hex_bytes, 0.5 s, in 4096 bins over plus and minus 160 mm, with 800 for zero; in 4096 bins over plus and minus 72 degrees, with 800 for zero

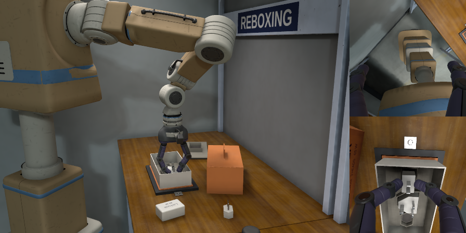R -12 404 953, 0 100 0, -97 0 -22, 17, tips 0 -16 146, 0 18 146. L -401 35 1263, 0 100 0, 88 0 -48, 126, tips 0 75 146, 0 -74 147. Base. Camera 459, -1 24 97, 100 2 0

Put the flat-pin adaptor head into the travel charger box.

7F8804876800800800FB7800800800800800800800800800800800800000800800800800800800800800800
